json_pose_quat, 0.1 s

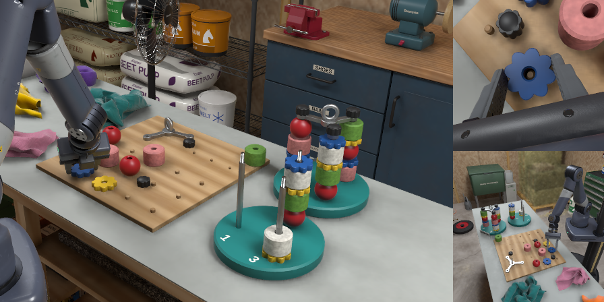R 345 331 35, 6 60 -80, 99 -11 0, 53. Base. Camera 49 -909 719, 43 78 -45, 88 -47 4
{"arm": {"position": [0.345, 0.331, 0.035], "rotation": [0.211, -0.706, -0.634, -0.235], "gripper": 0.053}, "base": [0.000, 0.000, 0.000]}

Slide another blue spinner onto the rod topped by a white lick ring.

{"arm": {"position": [0.349, 0.324, 0.067], "rotation": [0.207, -0.708, -0.632, -0.238], "gripper": 0.043}}
